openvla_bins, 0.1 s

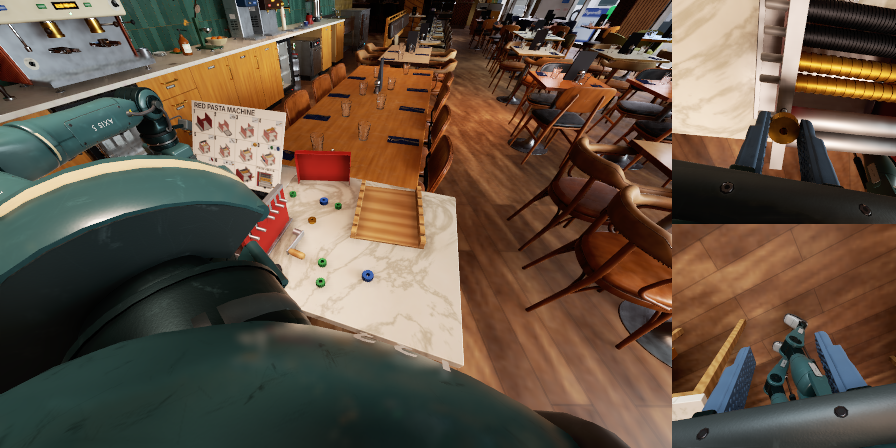R 451 396 54, -2 71 70, -23 68 -69, 59. L -401 -105 616, 3 69 72, 91 28 -30, 27. Base. Head 48 46. Camera 567, 0 -69 -72

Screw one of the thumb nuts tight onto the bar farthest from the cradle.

128 128 128 128 128 128 136 129 128 129 128 128 128 0 128 128 128 128 128
